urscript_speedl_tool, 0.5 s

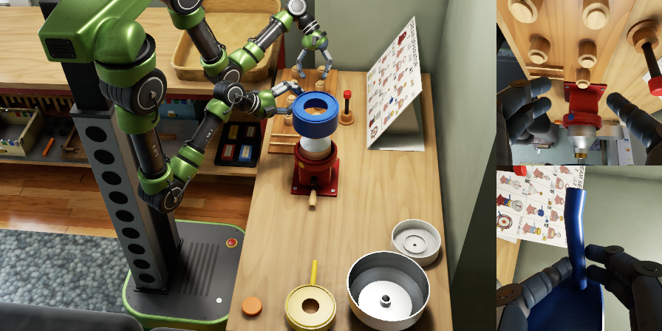R 58 1159 1416, 91 6 40, -2 -98 20, 9, tips 0 -13 143, 12 14 146, -12 13 145. L 122 1278 1668, -9 81 -58, 99 -1 -16, 55, tips 0 37 146, 12 -36 146, -12 -36 147. Base. Camera 2190, -6 72 70, 100 9 0

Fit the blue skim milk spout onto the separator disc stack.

speedl(in_tool([0.022, -0.101, 0.002, -0.01, 0.04, -0.10]), a=5) # right
rq_move(255) # right
set_thumb([0.000, 0.000, 0.000]) # right
set_index([0.000, 0.000, 0.000]) # right
set_middle([0.000, 0.000, 0.000]) # right
speedl(in_tool([0.000, 0.000, 0.000, 0.00, 0.00, 0.00]), a=5) # left
rq_move(143) # left
set_thumb([0.000, 0.000, 0.000]) # left
set_index([0.000, 0.000, 0.000]) # left
set_middle([0.000, 0.000, 0.000]) # left
set_base([0.000, 0.000, 0.000])
